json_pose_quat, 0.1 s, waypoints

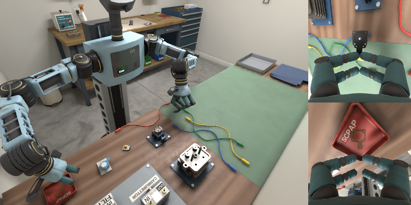R 384 -522 881, -15 22 -97, -83 -55 0, 10, tips 19 -13 109, 19 13 109, -19 13 109, -19 -13 109. L 503 31 928, 33 -17 -93, -94 6 -35, 1, tips 19 8 109, 19 -9 109, -19 -8 108, -19 8 108. Base. Camera 804 -509 1460, -53 57 -63, 72 69 2
{"right": {"position": [0.384, -0.522, 0.881], "rotation": [0.061, -0.873, 0.470, 0.116], "gripper": 0.010, "thumb": [0.019, -0.013, 0.109], "index": [0.019, 0.013, 0.109], "middle": [-0.019, 0.013, 0.109], "ring": [-0.019, -0.013, 0.109]}, "left": {"position": [0.503, 0.031, 0.928], "rotation": [0.068, -0.661, 0.726, -0.176], "gripper": 0.001, "thumb": [0.019, 0.008, 0.109], "index": [0.019, -0.009, 0.109], "middle": [-0.019, -0.008, 0.108], "ring": [-0.019, 0.008, 0.108]}, "base": [0.000, 0.000, 0.000]}

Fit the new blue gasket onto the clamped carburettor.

{"right": {"position": [0.419, -0.394, 0.908], "rotation": [0.012, -0.821, 0.569, 0.038], "middle": [-0.019, 0.013, 0.108], "ring": [-0.019, -0.013, 0.108]}, "left": {"position": [0.503, 0.032, 0.928], "rotation": [0.068, -0.661, 0.726, -0.177], "gripper": 0.000, "index": [0.019, -0.008, 0.109]}}
